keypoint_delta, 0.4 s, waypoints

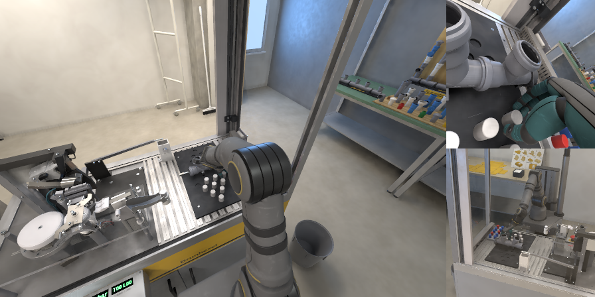R 3 598 535, 0 100 0, 50 0 87, 23, tips 13 22 105, 18 57 106, 3 57 105. Base. Camera 619, 0 65 76, 100 0 0

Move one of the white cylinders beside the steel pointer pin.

R500504500511499519488499480t501510498i500493498m500496499
